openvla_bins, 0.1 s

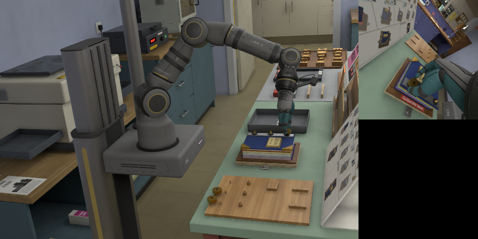R 329 27 1332, 11 94 33, -46 35 -82, 18, tips 13 18 105, 13 60 105, 5 36 62. Base. Camera 588, -10 -94 -34

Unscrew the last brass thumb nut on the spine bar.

128 128 128 132 164 142 56 128 128 128 128 128 128 128 128 128 128 128 128
